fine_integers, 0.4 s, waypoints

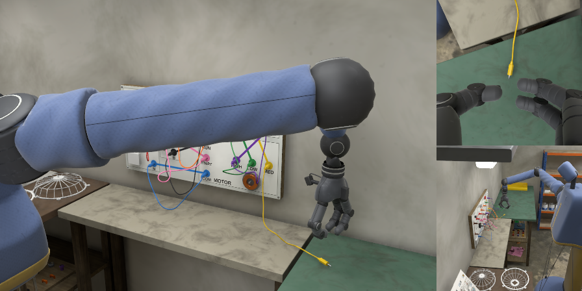R 714 -643 922, 0 0 -100, 94 -34 0, 21, tips 0 -22 158, 15 21 160, -15 21 160. Base. Camera -398 -933 1526, 83 48 -29, 50 -87 -1
71377,-64346,92228,25712,18028,-72,2051,0,-2214,15840,1517,2073,16000,-1517,2101,16027,0,0,0

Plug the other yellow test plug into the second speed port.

72480,-61605,81837,25544,18120,-92,2017,0,-2185,15850,1517,2134,15994,-1517,2106,15982,-6,-1,-1
